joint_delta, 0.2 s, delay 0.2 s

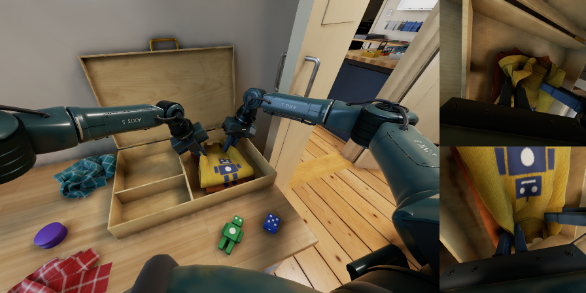R joints 83 45 -89 79 -75 71 -152, 547 -201 780, 4 40 -92, -4 92 40, 8. L joints 96 1 -111 63 -66 52 58, 546 -100 780, 10 -39 -92, 4 -92 39, 7. Torso joints 246. Base. Head -18 40. Camera 109 -26 1184, 73 -24 -64, -31 -95 0

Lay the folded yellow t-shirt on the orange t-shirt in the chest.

R509500492508484507513515 L507496497497501516503534 B500500500
